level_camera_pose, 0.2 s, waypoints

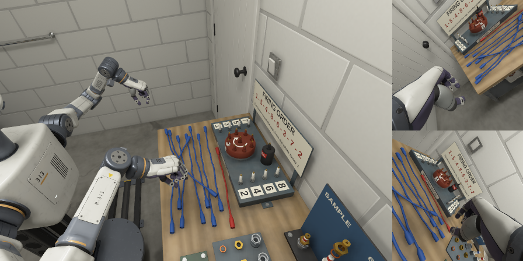R -111 574 395, 37 92 -11, 81 -26 52, 13, tips 15 27 125, 15 67 126, 6 43 74, -10 40 66, -22 39 60. L -325 564 869, 0 100 0, -99 0 -10, 13, tips 15 -27 125, 15 -67 126, 6 -44 75, -10 -40 66, -21 -39 60. Base. Camera 1580, -7 67 74, 100 10 0
R472643349537592489581474552013t500500500i500500500m500500500r500500500l500500500 L419641467500600500401500490013t500500500i500500500m500500500r500500500l500500500 B500500500

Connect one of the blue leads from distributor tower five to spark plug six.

R466650341519597484593488535013m500500499
